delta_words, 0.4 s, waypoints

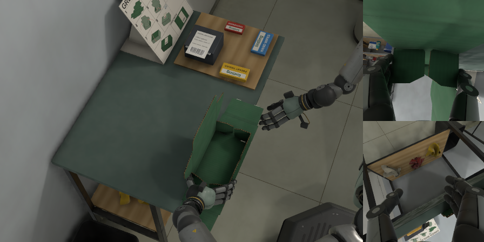R 239 1632 977, -79 61 5, -37 -41 -83, 89, tips 0 -54 145, 23 53 146, 0 53 147, -23 53 147. L 22 1525 668, 34 57 74, -91 1 41, 126, tips 0 80 142, 23 -68 147, 0 -69 146, -23 -71 147. Base. Camera 2371, -4 86 51, 100 5 0

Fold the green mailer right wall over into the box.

R left 9 up 67 away 1 tipaway 0t500500500i500501500m500500500r500500500 L right 1 down 3 near 1 tipaway 0 close 10t500483506i500518504m500503501r500512504 B500499500
